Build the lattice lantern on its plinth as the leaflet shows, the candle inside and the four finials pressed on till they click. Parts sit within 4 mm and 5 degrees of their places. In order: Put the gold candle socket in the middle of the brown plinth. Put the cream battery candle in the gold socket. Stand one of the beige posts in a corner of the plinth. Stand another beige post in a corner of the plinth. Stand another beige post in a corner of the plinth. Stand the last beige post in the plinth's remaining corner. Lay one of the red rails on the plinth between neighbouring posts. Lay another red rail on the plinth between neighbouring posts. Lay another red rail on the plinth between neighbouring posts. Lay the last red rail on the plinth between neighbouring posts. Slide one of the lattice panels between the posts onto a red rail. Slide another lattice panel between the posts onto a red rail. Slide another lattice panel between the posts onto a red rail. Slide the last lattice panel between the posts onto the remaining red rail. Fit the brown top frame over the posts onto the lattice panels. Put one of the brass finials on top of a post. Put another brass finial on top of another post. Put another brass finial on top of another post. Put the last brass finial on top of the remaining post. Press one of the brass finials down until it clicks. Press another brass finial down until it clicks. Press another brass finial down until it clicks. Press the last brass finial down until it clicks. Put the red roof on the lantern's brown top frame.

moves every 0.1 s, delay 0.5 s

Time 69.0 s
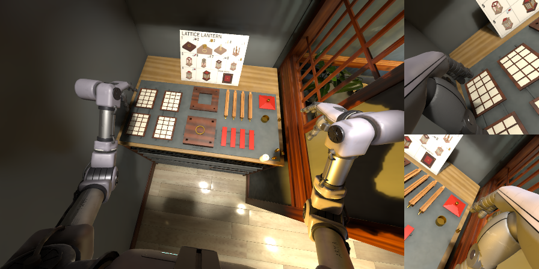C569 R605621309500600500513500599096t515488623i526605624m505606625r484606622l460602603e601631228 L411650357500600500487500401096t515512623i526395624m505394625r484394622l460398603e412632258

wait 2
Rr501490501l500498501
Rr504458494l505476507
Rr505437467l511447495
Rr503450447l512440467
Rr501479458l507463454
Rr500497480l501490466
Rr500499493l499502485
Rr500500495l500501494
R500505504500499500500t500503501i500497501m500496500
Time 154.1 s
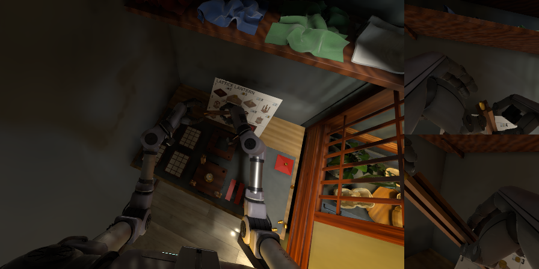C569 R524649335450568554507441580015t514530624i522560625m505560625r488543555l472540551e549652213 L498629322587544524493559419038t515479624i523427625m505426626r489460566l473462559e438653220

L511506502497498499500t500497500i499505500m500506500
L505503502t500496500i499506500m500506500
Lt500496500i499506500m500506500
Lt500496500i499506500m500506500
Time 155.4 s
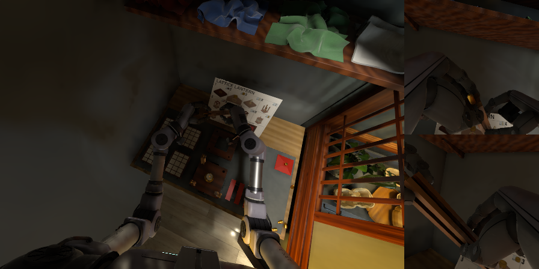C569 R524649335450568554507441580015t514530624i522560625m505560625r488543555l472540551e549652213 L505633325587543526498554416016t514470624i522439625m505439625r489460564l473462557e447653219

Lr500499497l500499498
hold
Rt500500499i500501500m500501500
Rt500498500i500503500m500503500 Lr500499499l500499499
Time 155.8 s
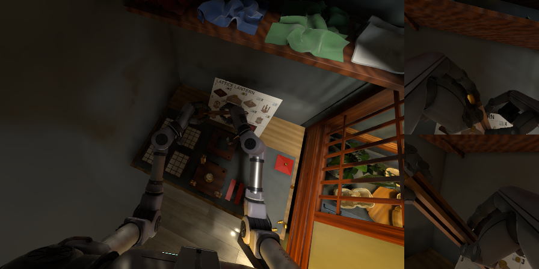C569 R524649335450568554507441580015t514530624i522560626m505560626r488543555l472540551e549652213 L505633325587543526498554416015t515470624i522440625m505440625r489460560l473462554e448653219

R501499499t500495500i501507500m500507500r500499503l500499502
R502498498t501492500i501510500m500509500r500499505l500499504
R505495495t501490500i501511500m500510500r500499505l500499504
R508491492t501495500r500499506l500499504
R508490491t500499500r500499505l500499504
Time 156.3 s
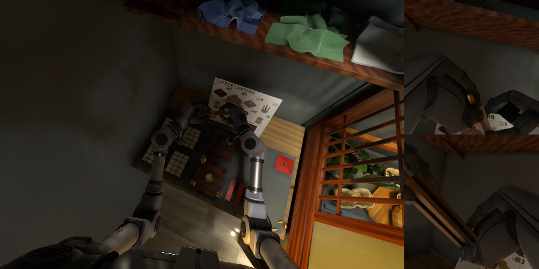C569 R524648335450568554507441580020t514527624i522562626m505562626r488543555l472540551e549652213 L505633325587543526498554416015t515470624i522440625m505440625r488459557l473461552e448653219

R506492493r500499504l500499503 L500501500
R503495496l500499502
hold
Rr500500501
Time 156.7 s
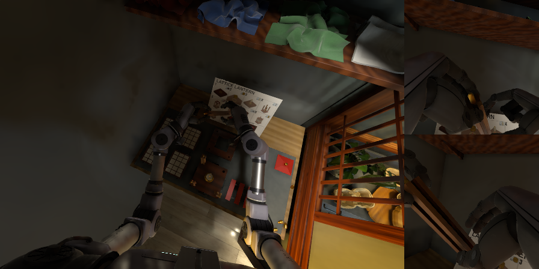C569 R525647333450568554507441580038t515519624i523572626m505572626r488542560l472539555e551652212 L505633325587543526498554416015t515470624i522440625m505440625r488458556l472461552e447653219

hold
B500500499
B497501492
B493504480
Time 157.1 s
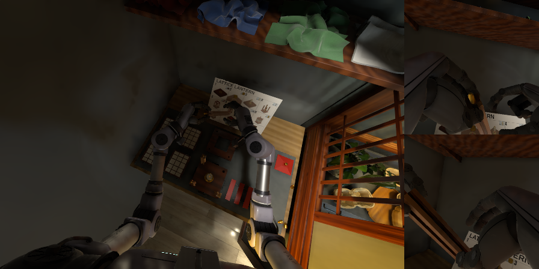C569 R527643331450568554507441580042t515518624i523575626m505575626r489540565l473538559e554653210 L505633324587543526498554416015t515470624i522440625m505440625r488458556l472461552e447653219

B488507466
L500500499 B484509454
B480511442
B477513435
B475514429
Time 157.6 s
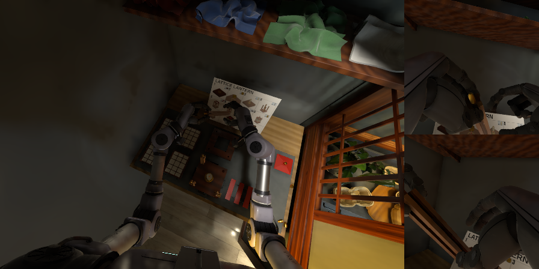C569 R529644333450568554507441580042t515518624i523575626m505575626r489540566l473538559e555653212 L506633327587543526498554416015t515470624i522440625m505440625r488458556l472461552e449653221

B475514428
L499500500500500499500 B476514429
B477514432
B479513439
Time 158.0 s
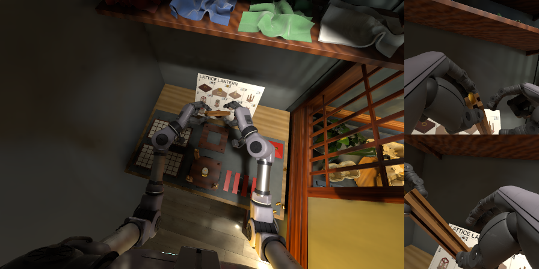C569 R531643331452568556510441580042t515518624i523576626m505575626r489540566l473538559e554652213 L509632326587543523495554416015t515470624i522440625m505440625r488458556l472461552e448652222

B482510448
Lt505471488r500499499l500499499 B486508459
B491505473
B496502487
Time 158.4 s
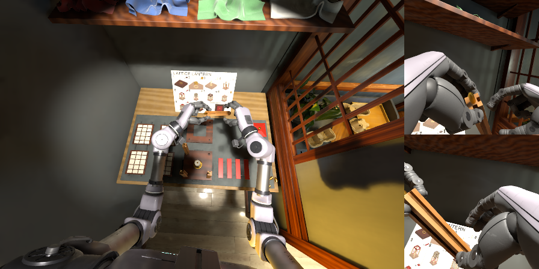C569 R530641331452568556510441580042t515518624i523576626m505575626r489540566l473538559e553650213 L507630326588542523496554416015t515470624i522440625m505440625r488458556l472461552e446650223

hold
hold
hold
hold
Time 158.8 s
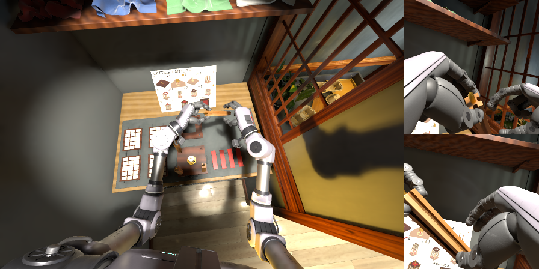C569 R529647330451568555509441580042t515518624i523575626m505575626r489540566l473538559e554656210 L507636324587542524497554416015t515470624i522440625m505440625r488457556l472460551e447656220

L501504499502503505500
L501509498503507511500
L501516497505514518500
L501523496507519523500
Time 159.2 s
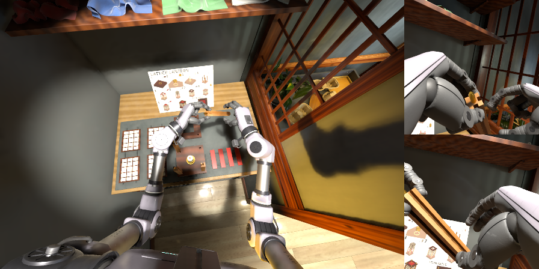C568 R533638333451568554508441580042t515518624i523575626m505575626r489540566l473538559e559647212 L511628327587542525498554416015t516470624i522439625m505440625r488457555l472460551e452648222

L500529495506524527500
L498532493504527528500
L495533492502528527500
L493534491499529527500
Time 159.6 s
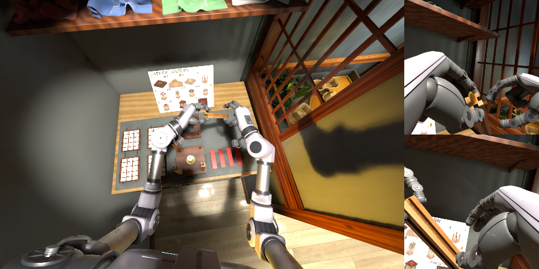C568 R533638333451568554508441580042t515518624i523575626m505575626r489540566l473538559e559647212 L511631326583551520485556418015t516470624i522439625m505440625r488457555l472460551e451648224

L491534490496530526500t502471488m500514493
L490534489493530524500
L491532489492526521500
L493526491493520516500
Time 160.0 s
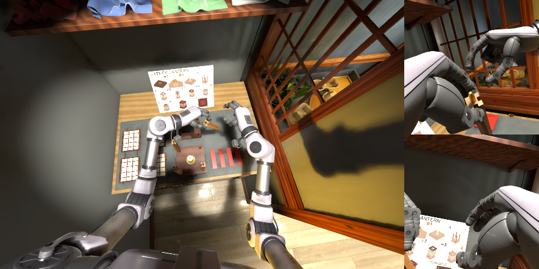C568 R533638333451568555508441580042t515518624i523575626m505575626r489540566l473538559e559647212 L510645322560580499437546438015t516470624i522439625m505441625r488457555l472460551e445645236

L495519494495513510500t502474490i499515494m500512494
L497512497497507505500t501479493i499512496m500510496
L499506498
hold
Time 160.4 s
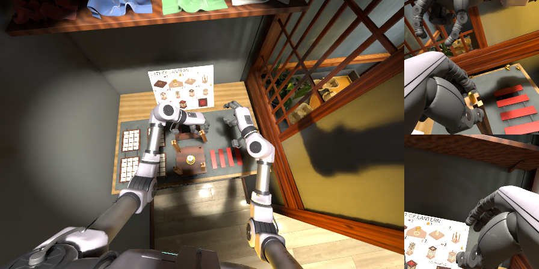C568 R533638333451568555508441580042t515518624i523575626m505575626r489540566l473538559e559647212 L505661317521594474405514472015t516470624i522439625m505440625r488457555l472460551e448640251

Lt502479493
hold
hold
L500500501
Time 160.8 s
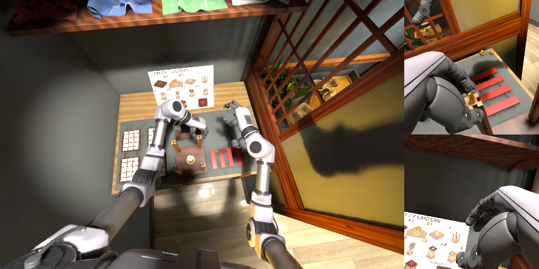C568 R533638333451568554508441580042t515518624i523575626m505575626r489540566l473538559e559647212 L502669314504594466401500488016t515470624i522439625m505440626r488457555l472460551e452637257

L500501501500501499500
L500502501
L500502501500500499500
L500502500
L500502500
hold
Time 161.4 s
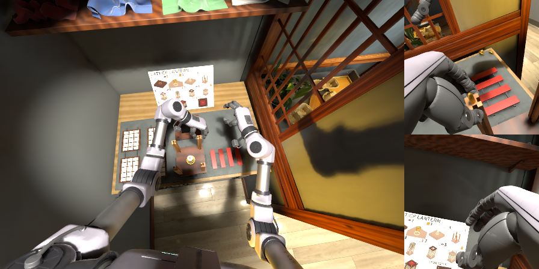C568 R533638333451568554508441580042t515518624i523575626m505575626r489540566l473538559e559647212 L502669314504594466401500488016t515470624i522440625m505440626r488457555l472460551e452637257

hold
hold
L501500500
hold
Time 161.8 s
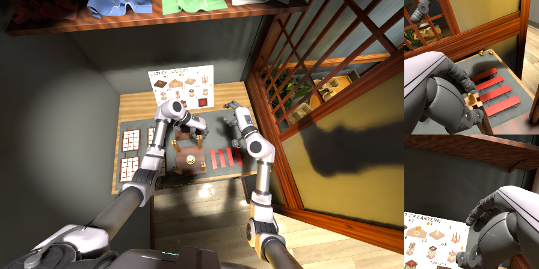C568 R533638333451568554508441580042t515518624i523575626m505575626r489540566l473538559e559647212 L502670314505594466401501488016t515470624i522440626m505440626r488457555l472460551e451637257

L501502500
L501503500
L501506500
L500508500
L500510500
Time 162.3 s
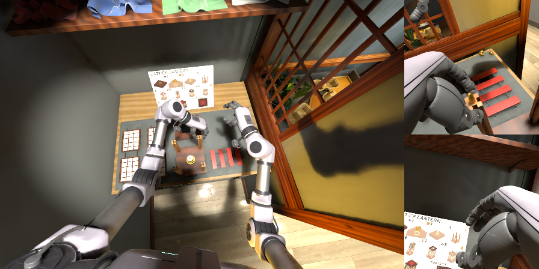C568 R533638333451568554508441580042t515518624i523575626m505575626r489540566l473538559e559647212 L502670315505594466401501488016t515470624i522440625m505440626r488457555l472460551e451637257

L500511500
L500508500
L500506500
hold
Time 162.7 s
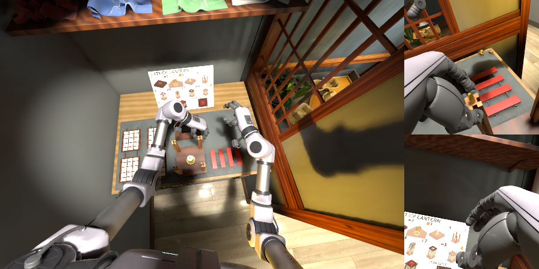C568 R533638333451568554508441580042t515518624i523575626m505575626r489540566l473538559e559647212 L503672315505594466401501489016t515470624i522440626m505440626r488457555l472460551e452637257

hold
hold
R498508497499496496500t500497500i500503500m500503500 Lt502489497i500506498m500506498
R496519494497492490500t500496500i500504500m500504500 Lt501500500i500501500m500501500
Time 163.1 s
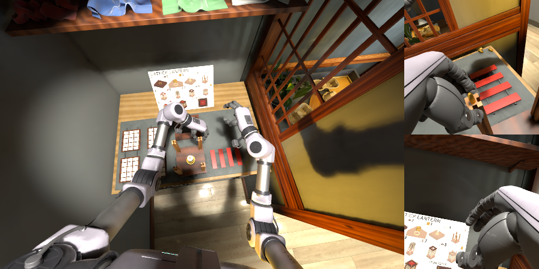C568 R533638333451568554508441580042t515518624i523575626m505575626r489540566l473538559e559647212 L503676314505594466401501489016t515470624i522440626m505440626r488457555l472460551e452637257

R494533489494486483500 Lt500501500i500499500m500499500
R492545483493480478500
R491552479492475477500 Lt499500500i500499500m500499500
R491555476492471477500 L499498501i500499500m500499500
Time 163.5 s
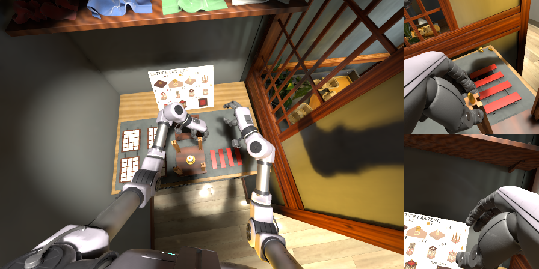C568 R533639333451568554507441581042t515518624i523576626m505575626r489540566l473538559e559647212 L503677315505594466401501488016t515470624i522439626m505440626r488457555l472460551e452637257

R492556474493469478500 L499491504t500504500i501495500m500495500r500500501
R492556472494468480500 L499483506501501499500t500508499i501491499m500490499r500502505l500501504
R493557471495466482500 L499477508504504498500t501508500i501490500m500490499r500501505
R493556469495465485500 L499475508508509497500t500504500r500501505l500501504
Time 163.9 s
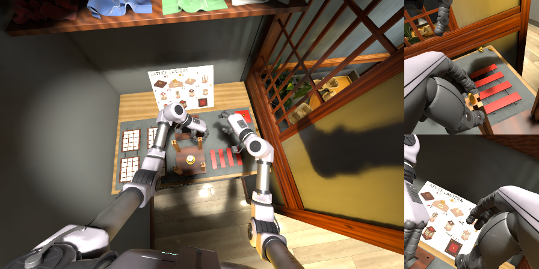C568 R531653327459582539477449583050t515514624i523579626m505579626r489540566l473538559e560647213 L503677315505594466401501488020t515473624i522438626m505438626r488457555l472460551e452637257

R494555468496464487500 L500480508515516494500r500501505l500501504
R494554467497464488500 L500487508521522492500t500499500r500501505l500501504
R495551469498466491500 L500491507524525491500r500501504l500501504
R496543475499472494500 L500493507524526491500
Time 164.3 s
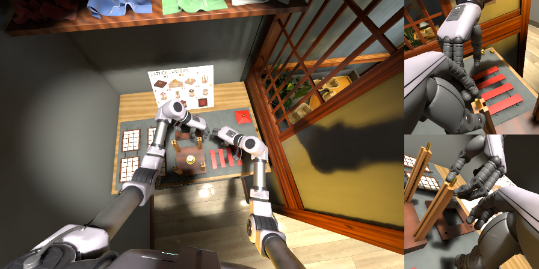C568 R527682313480597513424476560050t515514624i523579626m505579626r489540566l473538559e560647216 L502671316506594467401502490032t515478624i522431625m505431626r488458558l472460553e451636258

R497532483499481497500 L500494507525527491500
R498520491500491499500 L500494507526526492500
R500509497500497499500 L500495507526526492500
L500495507526526493500
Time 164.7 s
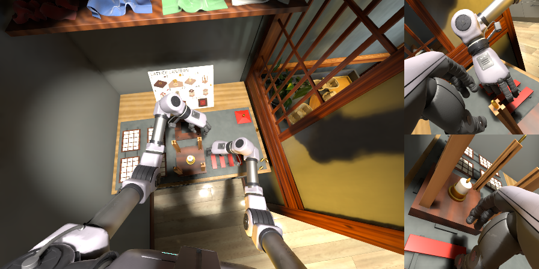C568 R525706298496600501401496512050t515514624i523579626m505579626r489540566l473538559e557646221 L502664321509599491402511518039t515480624i523426626m505427625r489460565l473462558e452635261

R500500501500500500500 L500495509527526494500
L500495509528526494500
L500495508527525495500
L500495508527525496500
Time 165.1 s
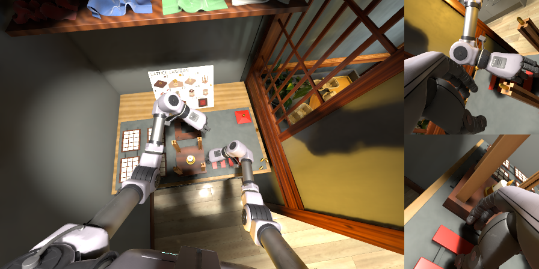C568 R524719292500600500401500487050t515514624i523579626m505579626r489540566l473538559e555644225 L503661325525594522419507559039t515480624i523426626m505427625r489460566l473462560e451635260

L500495509528525497500
L500495509528525498500
L500495509529525499500
L500495510529525499500
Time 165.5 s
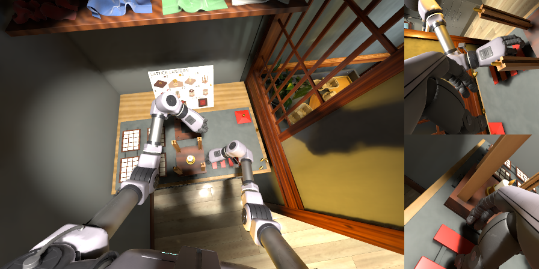C568 R524719292500600500401500487050t515514624i523579626m505579626r489540566l473538559e555644225 L504658330547576544448483584039t515480624i523426626m505427625r489460566l473462560e450636259

L500495510529525500500
L500494510530524501500
L500493509530523502500
L500493509530524503500
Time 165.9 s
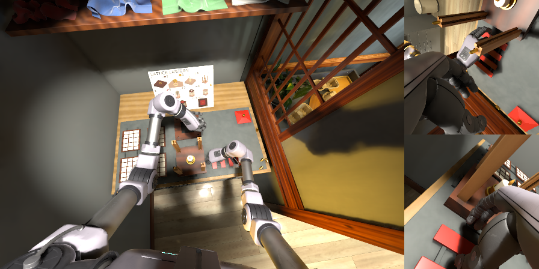C568 R524719292500600500401500487050t515514624i523579626m505579626r489540566l473538559e555644225 L505655333566556550476453585039t515480624i523426626m505427625r489460566l473462560e449636259

L501493509529523505500
L501493510529523505500
L501493509527522506500
L500493508526520506500
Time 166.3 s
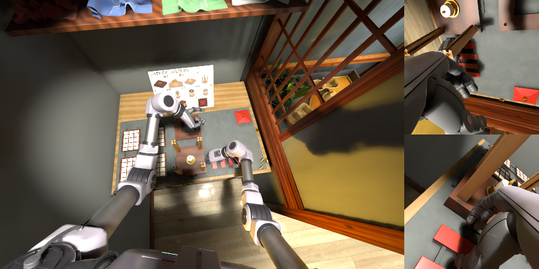C568 R524719292500600500401500487050t515514624i523579626m505579626r489540566l473538559e555644225 L505651338586533540507416554039t515480624i523426626m505427625r489460566l473462560e447636259

L501494506520515505500
L501497503513510503500
L500498502506505501500
hold
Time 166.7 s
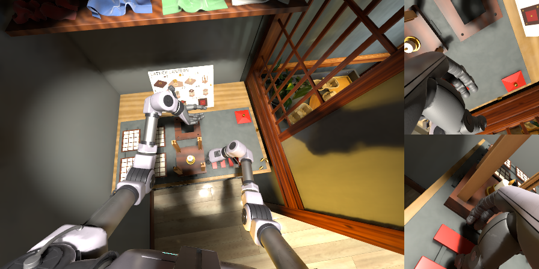C568 R524719292500600500401500487050t515514624i523579626m505579626r489540566l473538559e555644225 L506648341594526520525403508039t515480624i523426626m505427625r489460566l473462560e446636259

L500500500
hold
R500501500t500503500i500498500m500497500 Lt500499500i500503500m500502500
R500506500t500506500i500495500m500494500 Lt500495500i499506500m500505500
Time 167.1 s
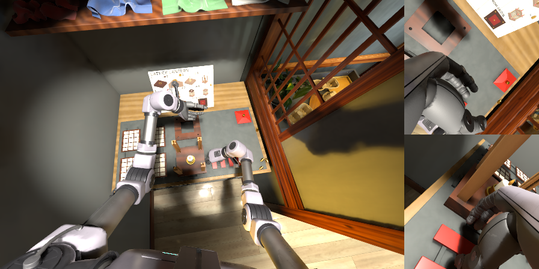C568 R524719292500600500401500487050t515514624i523579626m505579626r489540566l473538559e555644225 L506646343596528507529407477039t515480624i523426626m505427625r489460566l473462560e446636259

R500512500t500506500i500495500 L499499500
R500516500t500505500i499494500m500494500 Lt500496500m500504500
R500516500t500504500i499494500m500494500 Lt500497499i500503499
R500510500t500504500i499494500m500494500 Lt501491498i500505498m500504498r500500498l500500498
R500504500t500504500i499493500m500494500 Lt500499500i500499500m500501500r500500501l500501500
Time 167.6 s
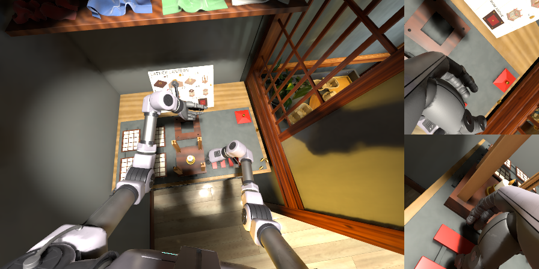C568 R524719292500600500401500487049t515515624i523579626m505578626r489540566l473538559e555644226 L506646343596528507529407476038t515480624i523427626m505427625r489460566l473462560e446636259

Rt500504500i499493500m500494500 Lt500498500i500501500m500502500r500500499l500500499
Rt500499500i499493500m500496500 Lt499504501i500497501m500498501r500500501l500500501
Rt500504499i500497499m500497499
Rt501513497i500495498m500495497r500500498l500500499
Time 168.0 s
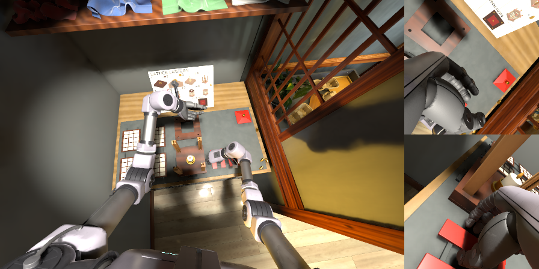C568 R524726292500600500401500487035t515521624i523572626m505570626r489540566l473538559e556643229 L506646343596528507529407477027t515474624i522433626m505432625r489460566l473462560e446636259

Rt502522494i499492497m500492496r500500497l500500497
R500499500t502522494i499491497m500491496
R500496500i499489497m500490496r500500497l500500498
R500491501r500500497l500500498
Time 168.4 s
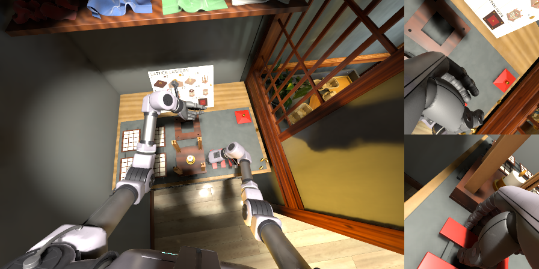C568 R524726292500600500401500487027t515523625i522565626m505565626r489540566l473538559e556643229 L506646343596528507529407477022t515471624i522434625m505434625r489460565l473462559e446636260

R500479504500501501500l500500498
R500466510500502503500r500500497l500500498
R501456519500504506500
R501450527500506509500r500501497l500501498
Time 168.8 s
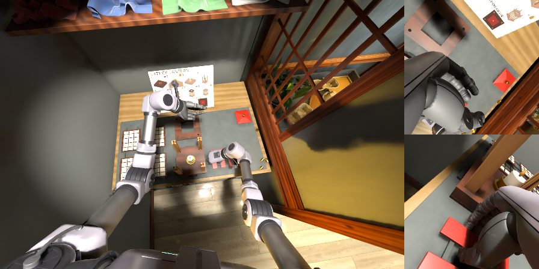C568 R524726292500600500401500487025t515525624i522565626m505565625r489540564l473538557e556643229 L506646343596528507529407477026t515474624i522432625m505432625r489460566l473462560e445636260

R500445534500506510500 L500500500
R499445535501505510500
R498443536503504510500r500501498l500501499
R497444535505503509500
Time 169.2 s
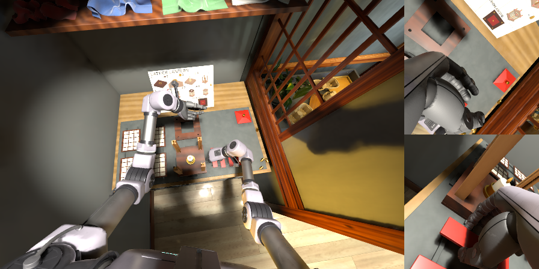C568 R524717294498600500401498489025t515525624i522564626m505564625r489540560l473538554e556644227 L506646343596528507529407477026t515474624i522432625m505432625r489460566l473462560e445636260

R495443535507502507500
R493444534508501506500r500501500l500501499
R491447531509500505500
R491452527510499503500
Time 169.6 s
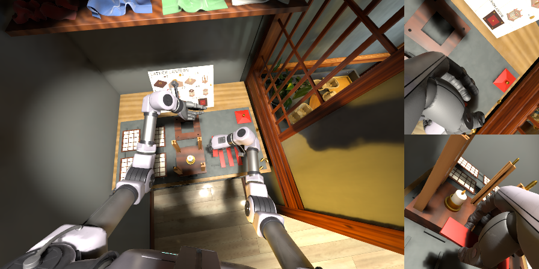C568 R524694308484599502401484497025t515525624i522564626m505564625r488541557l473539552e559641233 L506646343596528507529407477026t515474624i522432625m505432625r489460566l473462560e445636259

R492462520508499502500
R494476513505499501500
R497489506503500500500
hold
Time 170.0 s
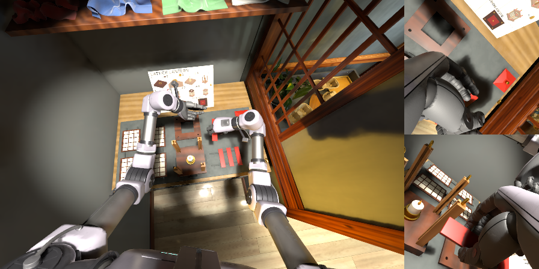C568 R521669323473596512404473498025t515525624i522564626m505564625r488542556l472540551e560636244 L506646343596528507529407477026t515474624i522432625m505432625r489460566l473462560e445636259

hold
L505501501t500499500i500502500m500501500
L510503501500500501500t500496500i500505500m500505500
L516505501i499505500
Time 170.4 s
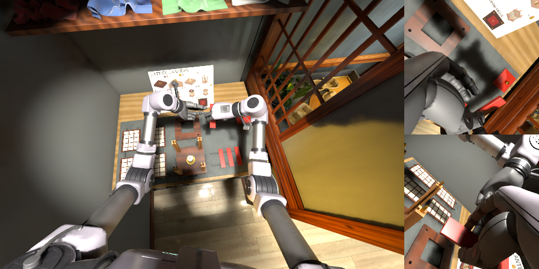C568 R518652333470593523405471493025t515525624i522564626m505564625r488543556l472540551e558631251 L506646343596528507529407477026t515474624i522432625m505432625r489460566l473462560e445636259

L519505502500500501500t500496500i499505500m500505500
L516504502t500497500i499506500m500505500
L510502501t500497500i499506500m500505500
L504502500t500497500i499506500m500505500
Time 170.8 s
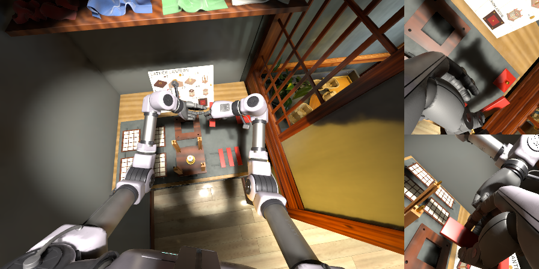C568 R518651333470592524405471493025t515525624i522564626m505564625r488543556l472540551e558631251 L507646343596528507529407477026t515474624i522433625m505433625r489460566l473462560e446636260

L501501500t500496500i499506500m500505500
Li499506499m500505500
Lt500496500m500505500
Lt500499500m500501500
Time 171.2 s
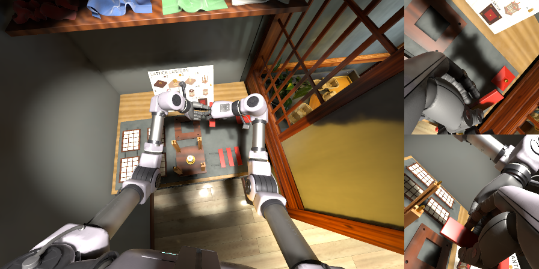C568 R518651333470592524404471493025t515525624i522564626m505564625r488543556l472540551e558631251 L514648344595530507530408477015t515469624i522439626m505439625r489460566l473462560e452635260

Lt502488496i499506498m500505497r500500499l500500499
Rt503521494m500491497 Lt503477490i499512495m500510493r500500497l500500497
Lt504470486i499516493m500513492
Lt504472487r500500497l500500497
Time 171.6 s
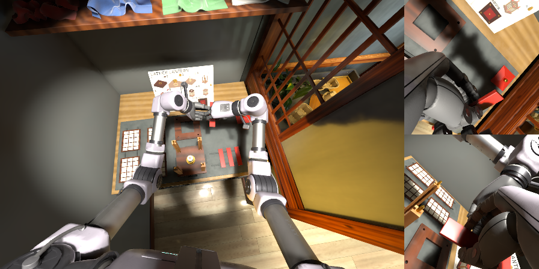C568 R518651333470592524405471493025t515525624i522564626m505564625r488543556l472540551e558631251 L515649344595530507531408477005t515465624i521446626m505445626r489460566l473462560e453635260

Li499517492m500514492r500500497l500500498
Rt502516496i499492497m500493497 Ll500500498
R500500501t501505499i500497499m500498499 L500499500r500500497l500500498
R500499501t500499500i500501500m500501500 L500498500
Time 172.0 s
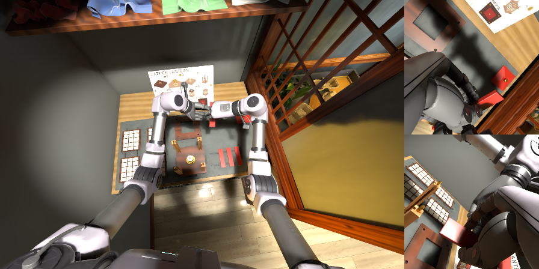C568 R518651333470592524405471493025t515525624i522564626m505564625r488543556l472540551e558631251 L515649344595530507531408477001t515463624i521448625m505447625r489460565l473462558e453635260

Lr500499497l500499498
Rt500499500
Rt500499500i500501500m500501500
R500499500t500497500i500503500m500503500 Lr500499498l500499498
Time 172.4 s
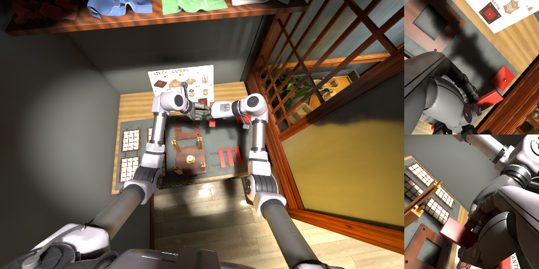C568 R518651333470592524405471493025t515525624i522565626m505565625r488543556l472540551e558631251 L515649344595530507531408476000t515463623i521448625m505447625r489460561l473462555e453635260

R501496499t500494500i501508500m500508500r500499503l500499502
R503493496t500491500i501511500m500510500r500499505l500499504
R506488487496499501500t500492500i501510499m500510499r500499505l500499504
R508487477490499502500t500496500r500499505l500499505
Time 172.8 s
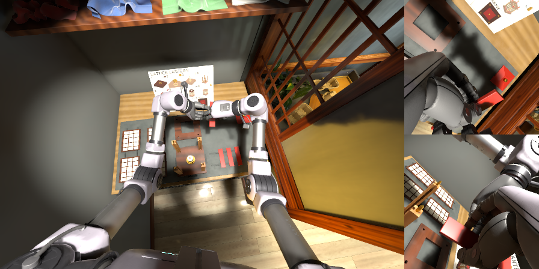C568 R518651333470592524404471493028t515523624i522566626m505566626r488543556l472540551e558631251 L515648344595530507531408476000t515463623i521448625m505447625r488459558l473461553e453635260

R509497465483500502500t500499500i500502500m500503500r500499504l500499504 L500501500
R509512455477500502500t500501500r500499504l500499504
R508526451476500500500
R507536452478499498500
